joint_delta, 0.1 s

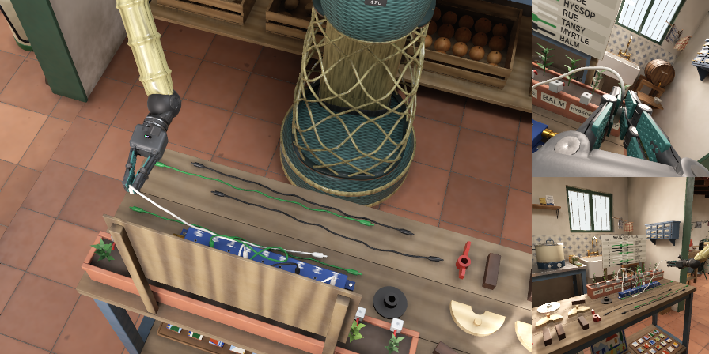R joints 134 54 7 110 -25 51 142, 838 -525 988, 98 -10 -15, -9 -99 11, 11. Torso joints 643. Base. Camera 1556 -59 2308, -51 -10 -85, -18 98 0

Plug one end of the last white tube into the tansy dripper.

R428499568449488541558490
